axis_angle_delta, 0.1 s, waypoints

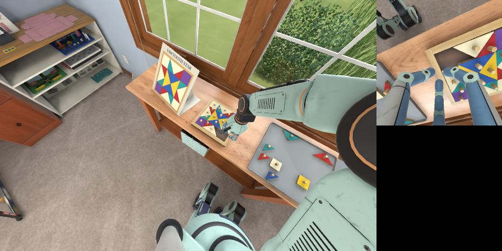R 368 225 80, -1 0 -100, 79 61 -1, 20, tips 0 -18 147, 16 9 147, -16 9 146. Base. Camera 33 247 689, 35 27 -90, 60 -80 0

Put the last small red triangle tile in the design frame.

position: 1.1 -9.0 0.0; rotation: -0.07 -0.03 -1.00 7.0; gripper: 2.0; thumb: 0.0 0.2 0.0; index: 0.0 0.0 0.0; middle: 0.0 0.0 0.0
base: 0.0 0.0 0.0
